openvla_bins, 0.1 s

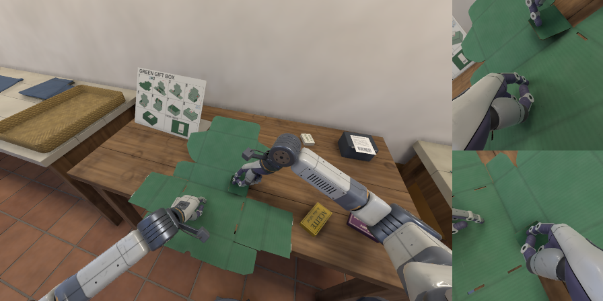R 68 144 607, -20 94 29, -37 -34 86, 0, tips 33 78 94, 30 111 121, 6 40 64, -10 37 59, -22 38 55. L -110 235 613, 3 66 75, -25 74 -63, 0, tips 32 -78 94, 29 -110 121, 6 -41 64, -10 -37 59, -22 -37 55. Base. Head -7 45. Camera 602, 0 -71 -70

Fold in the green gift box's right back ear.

126 127 119 133 123 122 0 128 128 128 128 128 128 128 128 128 128 128 128 128 128 128 128 128 128 128 128 128 0 128 128 128 128 128 128 128 128 128 128 128 128 128 128 128 128 128 128 128 128
